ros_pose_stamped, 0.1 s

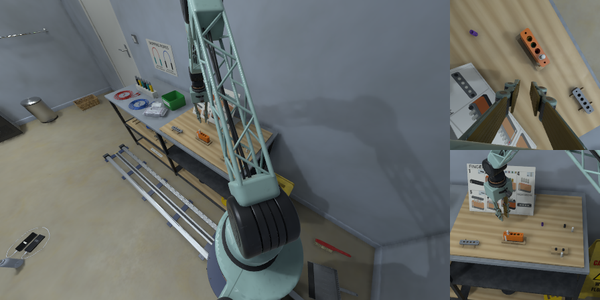R 734 -499 143, -1 1 -100, 68 73 0, 28. Base. Camera 27 148 860, 40 -52 -75, -80 -60 0
pose: {position: {x: 0.7336, y: -0.4991, z: 0.1426}, orientation: {x: -0.365, y: -0.931, z: -0.004, w: 0.006}}
gripper: {position: 0.0276}
base: {forward: 0.0000, left: 0.0000, turn_left: 0.000}

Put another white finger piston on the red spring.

pose: {position: {x: 0.7472, y: -0.5306, z: 0.1285}, orientation: {x: -0.488, y: -0.873, z: -0.001, w: -0.002}}
base: {forward: 0.0001, left: 0.0000, turn_left: 0.000}
